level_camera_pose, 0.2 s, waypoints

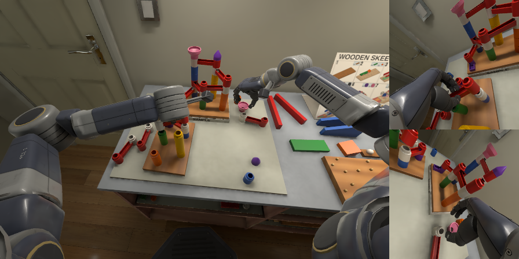R 210 453 505, 9 99 9, -74 0 67, 43, tips 15 18 124, 24 76 126, 6 75 125, -10 41 66, -22 40 59. L -84 425 388, -4 99 11, 35 12 -93, 11, tips 16 -34 124, 23 -59 125, 7 -62 125, -10 -43 56, -22 -42 51. Base. Camera 1397, 0 78 62, 100 0 0
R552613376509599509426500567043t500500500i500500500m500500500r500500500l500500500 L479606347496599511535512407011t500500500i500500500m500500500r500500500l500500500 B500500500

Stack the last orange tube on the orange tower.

R554617389510599511426500567043m500500501r500500499 L480607346496599510536511407000t501494498i500503499m499507497
